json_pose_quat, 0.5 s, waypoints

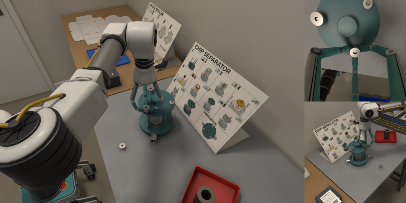R 596 -205 170, 0 0 -100, -32 -95 0, 22, tips 0 -18 198, 15 9 198, -16 8 199. Base. Camera 421 -658 705, 28 64 -72, 91 -41 -1
{"arm": {"position": [0.596, -0.205, 0.170], "rotation": [0.000, -0.987, 0.160, 0.000], "gripper": 0.022, "thumb": [0.000, -0.018, 0.198], "index": [0.015, 0.009, 0.198], "middle": [-0.016, 0.008, 0.199]}, "base": [0.000, 0.000, 0.000]}

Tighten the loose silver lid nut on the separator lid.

{"arm": {"position": [0.595, -0.204, 0.171], "rotation": [0.001, -1.000, -0.025, 0.001], "gripper": 0.030, "thumb": [0.000, -0.023, 0.199], "index": [0.019, 0.012, 0.199], "middle": [-0.020, 0.011, 0.199]}}
